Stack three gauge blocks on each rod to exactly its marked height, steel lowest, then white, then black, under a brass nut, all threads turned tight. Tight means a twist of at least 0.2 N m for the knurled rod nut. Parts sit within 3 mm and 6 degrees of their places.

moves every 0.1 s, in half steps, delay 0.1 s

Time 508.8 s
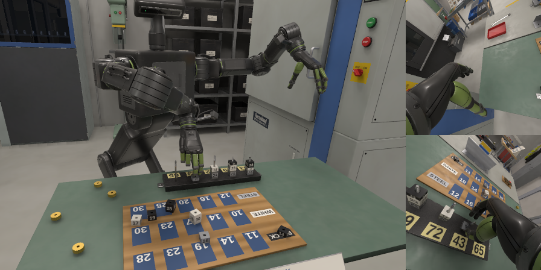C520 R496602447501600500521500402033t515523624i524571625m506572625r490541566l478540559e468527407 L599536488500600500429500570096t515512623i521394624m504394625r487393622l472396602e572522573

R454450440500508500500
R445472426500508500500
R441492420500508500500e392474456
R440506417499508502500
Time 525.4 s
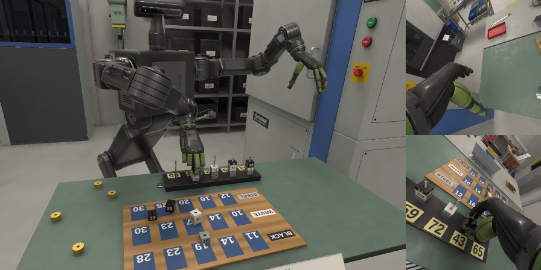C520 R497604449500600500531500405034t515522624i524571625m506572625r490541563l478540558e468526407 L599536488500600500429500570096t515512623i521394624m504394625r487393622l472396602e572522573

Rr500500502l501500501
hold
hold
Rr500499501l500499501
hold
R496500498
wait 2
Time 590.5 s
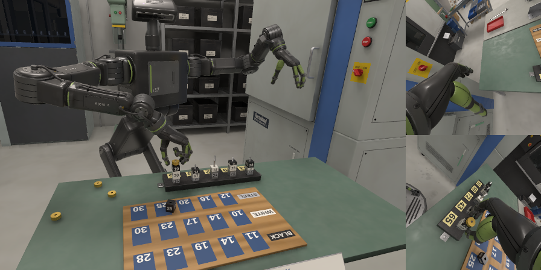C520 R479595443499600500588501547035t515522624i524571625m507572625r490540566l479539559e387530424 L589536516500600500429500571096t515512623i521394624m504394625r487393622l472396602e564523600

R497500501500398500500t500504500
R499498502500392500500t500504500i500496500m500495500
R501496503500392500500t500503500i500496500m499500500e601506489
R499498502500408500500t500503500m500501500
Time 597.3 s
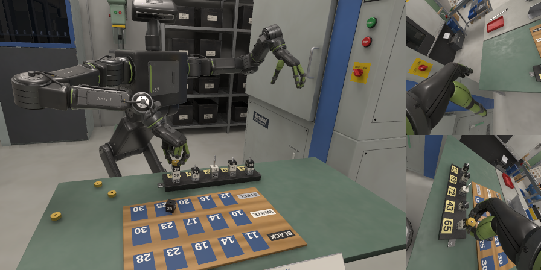C520 R479595444499600500595501470018t516531624i524565625m506563624r490541557l478542551e385536425 L589536516500600500429500571096t515512623i521394624m504394625r487393622l472396602e564523600

R501500498501600498500e582530482
R501498498500610500500t501513496i498493498r500502499
R501498498500612500500t501513496i498494498m500496499
R501498498498602499500t501507498i499497499m500498499r500501500e617532502
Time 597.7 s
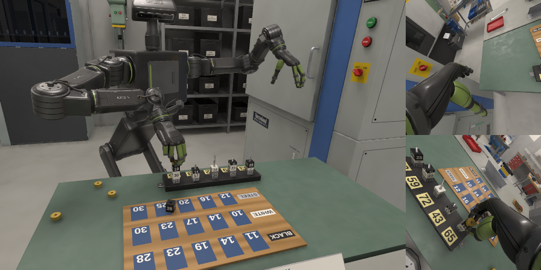C520 R479595444500600501558501418018t516530624i524564625m506563624r490542556l478542551e400541423 L589536516500600500429500571096t515512623i521394624m504394625r487393622l472396602e564523600

R501498498497580501500t501501500i501500500m501500500r500499500e592510503
R501498498499542502500t501499500i501503500m500502500e553492501
R498498499499492502500t501497500i501505500m500504500r500499500
R496498498499448502500t501495500i500507500m500507500r500499502l500499501
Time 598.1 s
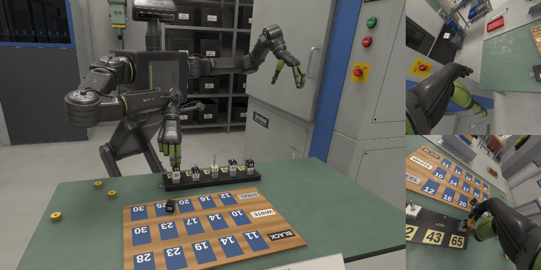C520 R480595444501600500505500400021t514528624i524564625m506564624r490542556l478542551e418545423 L589537516500600500429500571096t515512623i521394624m504394625r487393622l472396602e564523600

R496500498501414503500t501494500r500499504l500498504e411468494
R496500500501396503500t500496500m500505501l501497504
R496498500499388502500m500502501r500499507l501499505e381460511
R496498500500392500500r500499505
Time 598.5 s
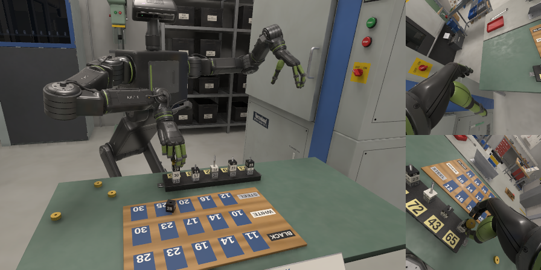C520 R479595444499600500565501424034t515522624i524571625m506571625r490541560l478539554e395536423 L589536516500600500429500571096t515512623i521394624m504394625r487393622l472396602e564523600

R497498501500404500500r500499504l500500503
R497498501500414500500r500500502
R500498500503420499500r500500502l500500502
R500498500503426499500
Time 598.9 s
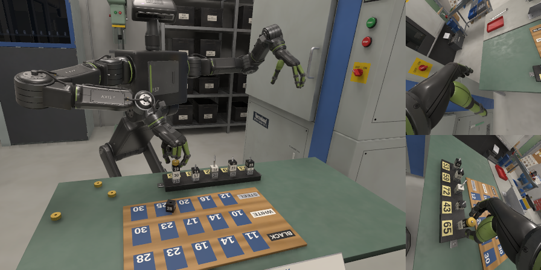C520 R479595444499600499597501478035t515522624i524571625m506572625r490540565l478539558e384533425 L589536516500600500429500571096t515512623i521394624m504394625r487393622l472396602e564523600

R500496500501430498500
R498496499500430500500e514490494
R498498499500428500500i499501500
R499496502500426500500e534514490
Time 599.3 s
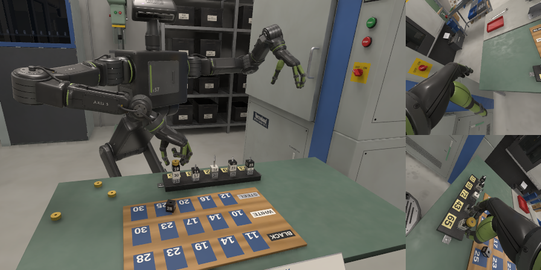C520 R479595443499600500595501530035t515522624i524571625m506572625r490540566l478540559e384530425 L589536516500600500429500571096t515512623i521394624m504394625r487393622l472396602e564523600

R498498504500416500500t500504500i500496500m500495500
R499498502500402500500i500491500
R500496500501392498500t500504500i500496500m500495500
R499498502500388500500t500504500i500496500m500495500
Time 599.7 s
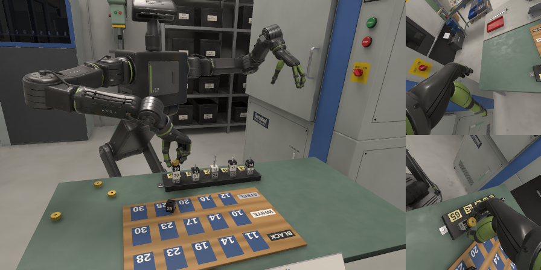C520 R479595443499600499559501581029t515524624i524568625m506568625r490540566l478540559e395534423 L589536516500600500429500571096t515512623i521394624m504394625r487393622l472396602e564523600

R499498502500400500500i500502500
R499498502500424500500t500503500m501500500
R497498501499452502500t500504500m500501499
R496498500499478502500i500496500m500497499
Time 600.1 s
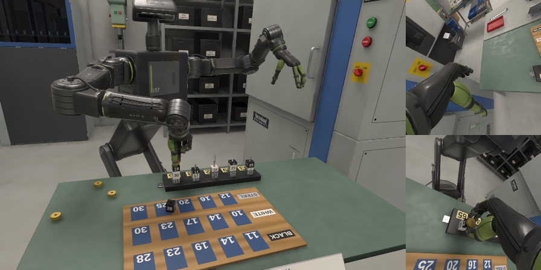C520 R480595443500600500491500600023t515528624i524567625m506565626r490540566l478540559e412536421 L589537516500600500429500571096t515512623i521394624m504394625r487393622l472396602e564523600

Rt500509498i499493499m499493498r500500497l501500498
Rt500507498i499494499m500494499
Rt501508498i499495499m500493499r500500497l501500497
R498500499498512499500t501510497m500493498r500500497
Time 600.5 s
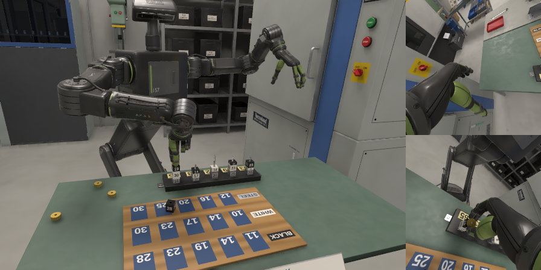C520 R479595443500600500481500598019t515530624i523564625m506564625r490540564l479540558e415537421 L589536516500600500429500571096t515512623i521394624m504394625r487393622l472396602e564523600

R500500500498532499500r500500497l500500498
R498500499500556500500r500500497l500500498e449494500
R498500499501580498500m500493497r500500497l500501498
R498500499501594498500t501511497i499495498l500501498
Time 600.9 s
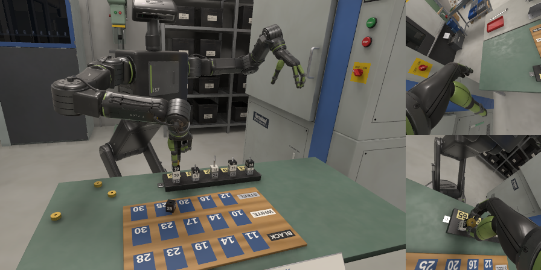C520 R479595443499600500505500600018t515530624i523564625m506564625r490540561l479540555e409536421 L589536516500600500429500571096t515512623i521394624m504394625r487393622l472396602e564523600

R498500499500598500500r500501497l500501498
R498500499500596500500t501510497l500501498e422484513
R498500499499590497500t501511497m499492497l500501498
R498500499499584497500t501513496i499494499r499501499
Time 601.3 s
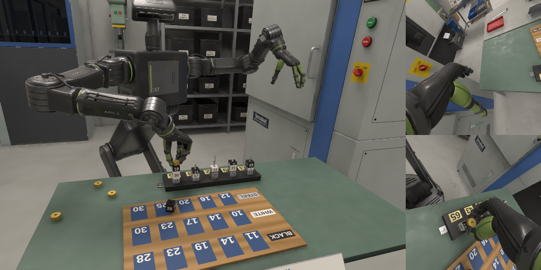C520 R479595444499600500569501572018t516530624i523564625m506564625r490541558l478541552e392534423 L589536516500600500429500571096t515512623i521394624m504394625r487393622l472396602e564523600

R498500499498578499500m500491497
R498500499500574500500m500492497r499501499
R498500499500574500500t500513496i499493498r500502499e483514507
R498500499500576500500t500512497i499494498e490536506
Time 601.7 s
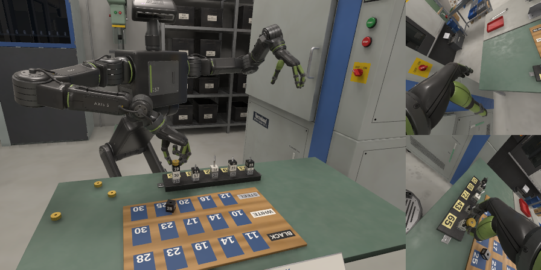C520 R479595444499600500599501515018t516531624i524564625m506563625r490542556l478542551e383534426 L589536516500600500429500571096t515512623i521394624m504394625r487393622l472396602e564523600

R498500499499580497500
R499500497499586497500t500511497m500493497
R499500497500592500500t500510497i499495499
R499500497500596500500m500493498
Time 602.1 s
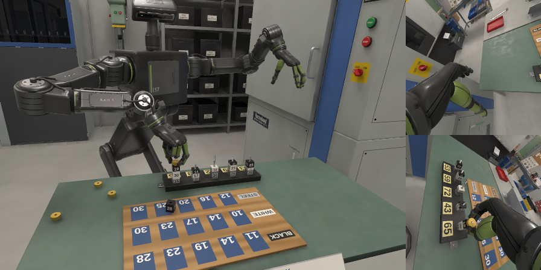C520 R479595444500600500593500464018t516530624i524563625m506563625r490543556l478542551e385539426 L589536516500600500429500571096t515512623i521394624m504394625r487393622l472396602e564523600

R499500497500598500500t500509498i500496499m500494498
R498498499498582499500t500504499i500499499m500498499
R498498499498562499500t501500500i500501500m500501500
R498498499500536500500t502498500i500504500m500503500e543508499
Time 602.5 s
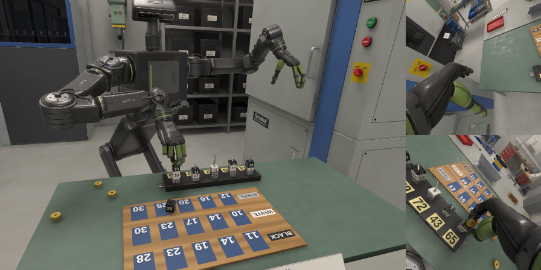C520 R480595444500600500550500413019t513529624i524563625m507563625r490543556l478542551e402548424 L589537516500600500429500571096t515512623i521394624m504394625r487393622l472396602e564523600

Rt503497500i500506500m500505500
R498500499499486502500t502495500i500507500m500508500r500498503l501498502
R497500501499464502500t502495500r500497504l501497503
R497500501500440500500t500497500r500498506l500498505
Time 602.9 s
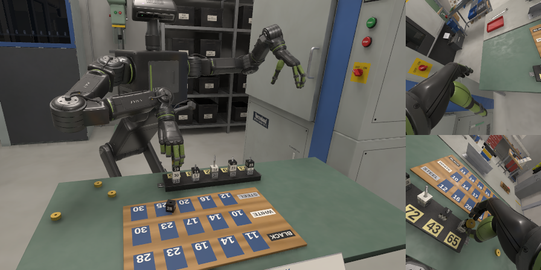C520 R480595444500600500540500408028t515525624i524568625m507568625r490543556l478541551e406549424 L589536516500600500429500571096t515512623i521394624m504394625r487393622l472396602e564523600

R497500501502420501500
R496498500500408500500r500500503l500500502
R496498500500406500500i500501500r500500502l501500502
R498498499500410500500r500500502e446462511
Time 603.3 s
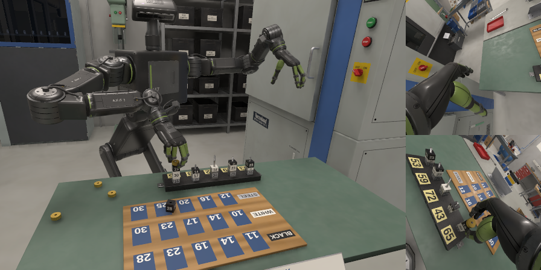C520 R479596444499600500582501443035t515522624i524571625m507572625r490541562l478539556e390543425 L589536516500600500429500571096t515512623i521394624m504394625r487393622l472396602e564523600

R500496500501416498500r500500502
R500496500501426498500r500500502l500500502
R500496500501440498500r500500502e496480498
R499496502501460498500
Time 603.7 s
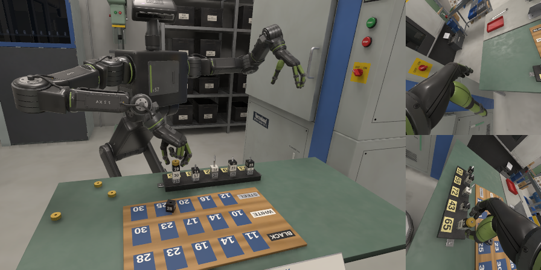C520 R479596444500600499600500501035t515522624i524572625m507572625r490540565l479539558e382537427 L589536516500600500429500571096t515512623i521394624m504394625r487393622l472396602e564523600

R499496502500480500500
R497500501500494500500
hold
hold
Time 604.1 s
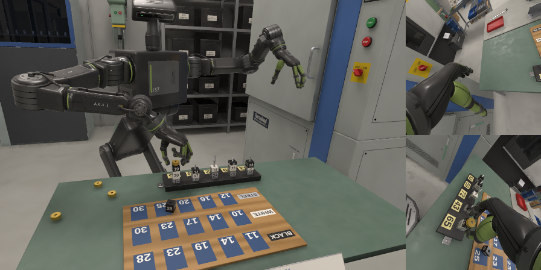C520 R479595444500600500598500520035t515522624i524572625m507572625r490540566l478539559e383535426 L589536516500600500429500571096t515512623i521394624m504394625r487393622l472396602e564523600

hold
R499494502500492500500
R500492504500486500500t500506500i500495500m500494500
R501494503500486500500t500512500i500489500m500488500
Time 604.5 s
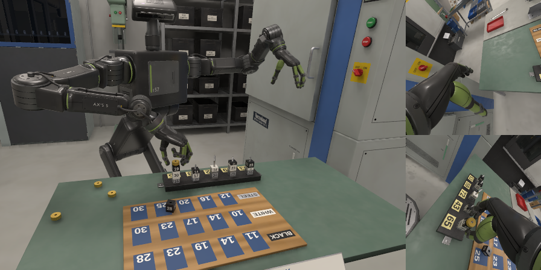C520 R479595444500600500598500522035t515522624i524572625m507572625r490540566l478539559e382535426 L589536516500600500429500571096t515512623i521394624m504394625r487393622l472396602e564523600

R499498502500490500500m500488500
Rt500502500i500497501m500499500
R497500501t501509497i499499499m499498498r500500499l500500499
Rt502523491i498493496m499491494r500500497l501501498
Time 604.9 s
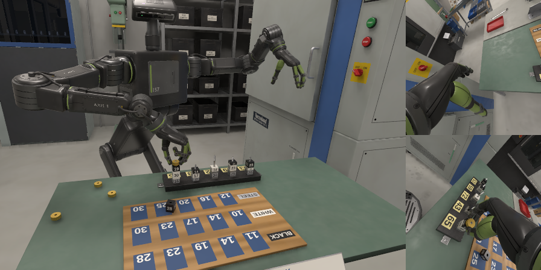C520 R480595444500600500596500529020t515528625i524564626m507563626r490540566l478539559e383535426 L589536516500600500429500571096t515512623i521394624m504394625r487393622l472396602e564523600

R499500502500502500500t504534485i497486494m499484492
R499500502500516500500t503531486i498485495r500500497l501501497
R499498502500530500500t503532486i498484495m499484493r500500497
R500498500500538500500l500500498
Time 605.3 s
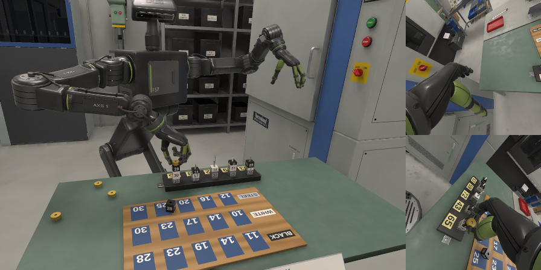C520 R479595444500600500597500524016t515532623i523564624m506563624r490541563l479540557e383535426 L589536516500600500429500571096t515512623i521394624m504394625r487393622l472396602e564523600

R498498499500540500500r500500497l500500498
R498498499498540499500t506532485l500500498
R498498499498536499500
R498498499500524500500t507531486r500501497l500501498
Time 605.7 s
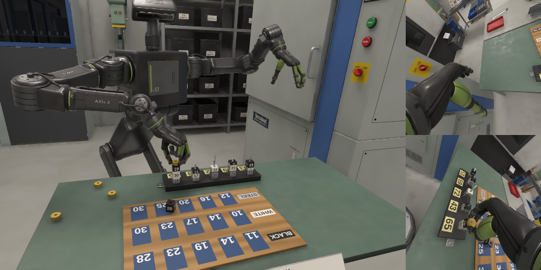C520 R479595444500600500600500493016t512532623i524563625m505563624r490540559l479540554e382536427 L589536516500600500429500571096t515512623i521394624m504394625r487393622l472396602e564523600

hold
hold
Rt508531486m501483493r499501499l500501499
R499498497498502499500
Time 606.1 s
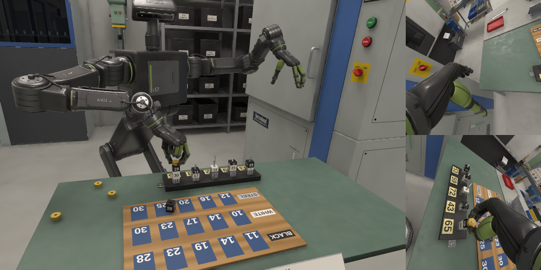C520 R479595444500600500599500486016t512532623i524563625m504563624r490541557l478541552e382536427 L589536516500600500429500571096t515512623i521394624m504394625r487393622l472396602e564523600

R498498499500516500500
R498498499500532500500r500501499l500500499
R498500499500540500500
R498498499500538500500
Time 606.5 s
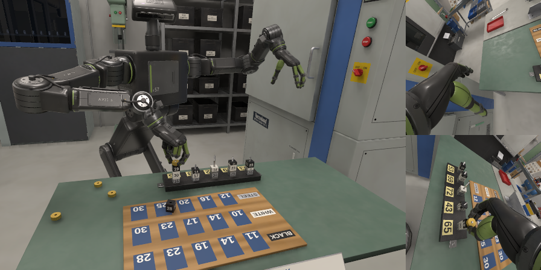C520 R479595444500600500597500475016t513532623i525563625m506564625r490542556l478542551e383537426 L589536516500600500429500571096t515512623i521394624m504394625r487393622l472396602e564523600

R498498499500524500500
hold
Rt509531486m499483492
hold
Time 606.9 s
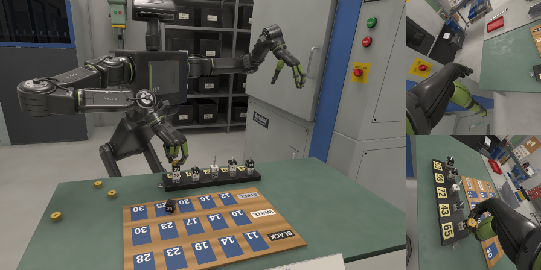C520 R479595444500600500591500458016t512532623i525563625m507564625r490543556l478542551e386539426 L589536516500600500429500571096t515512623i521394624m504394625r487393622l472396602e564523600

R498498499500504500500t510530486
R498498499500518500500
R498500499500532500500
R500500500500538500500
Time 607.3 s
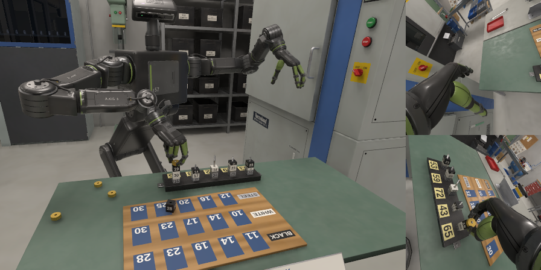C520 R479595444500600500587500450016t513532623i525563625m507564625r490543556l478542551e387540425 L589536516500600500429500571096t515512623i521394624m504394625r487393622l472396602e564523600

R497498501500538500500e533510492
R497498501500524500500t511532485
hold
hold
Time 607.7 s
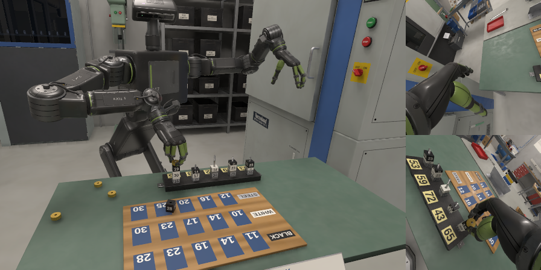C520 R479595445500600500575500434016t512532623i525562625m507564625r490543556l478542551e393542424 L589537516500600500429500571096t515512623i521394624m504394625r487393622l472396602e564523600

R498498499t509525491i497489496m498487494
Rt503509498i499496499m499495498
R499496497t500499500i500501500m500501500
R499496497t500497500i500503500m501503500
Rt501496500i500505500m501505500
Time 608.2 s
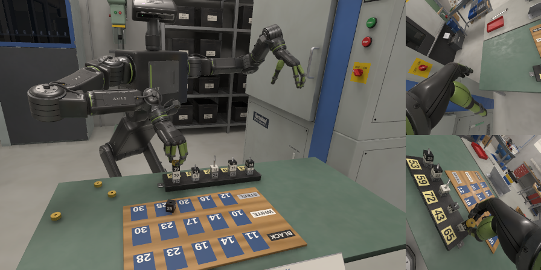C520 R479595444500600500575500433020t511529624i525563625m507565625r490543556l478542551e393542424 L589536516500600500429500571096t515512623i521394624m504394625r487393622l472396602e564523600

R500494500t502493500i500509500m500507500r500500503l501499504
R499484502t503493500i499506500m500505500r500499504l500499503
R499476502t502496500r500498507l501498506
R496474503r500499504l500500503
